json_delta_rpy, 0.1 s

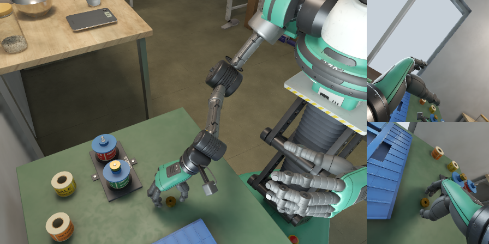R 572 -87 25, -1 2 -100, 87 -49 -1, 47, tips 15 16 125, 24 78 126, 6 78 125, -10 40 66, -21 39 59. L 497 140 377, 41 -91 -2, -86 -38 -34, 96, tips 15 12 123, 21 -106 124, 4 -106 125, -13 -107 122, -28 -104 102. Camera 796 263 749, -43 -56 -71, -79 61 0

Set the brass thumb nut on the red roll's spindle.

{"right": {"position": {"x": 0.1, "y": -0.1, "z": -1.9}, "grip": 0.43, "index": {"index_x": 0.0, "index_y": -1.7, "index_z": -0.1}, "middle": {"middle_x": 0.0, "middle_y": -1.2, "middle_z": -0.1}}}
